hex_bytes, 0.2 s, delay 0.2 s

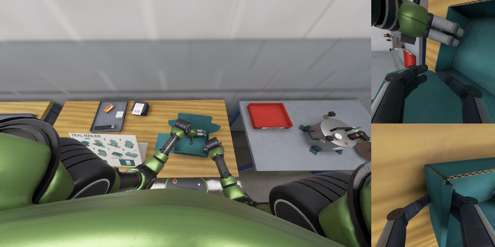R 170 946 269, -27 94 20, -96 -29 7, 8, tips 0 -12 144, 12 13 146, -12 13 145. L 123 847 339, 80 59 6, -59 81 -1, 20, tips 0 19 145, 12 -19 147, -12 -19 147. Base. Camera 983, 0 89 46, 100 0 0

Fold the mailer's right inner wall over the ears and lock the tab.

800800800800800800FEE80080080080080080080080080081180091080F8047F3D5B800800800800800800800800800800800800
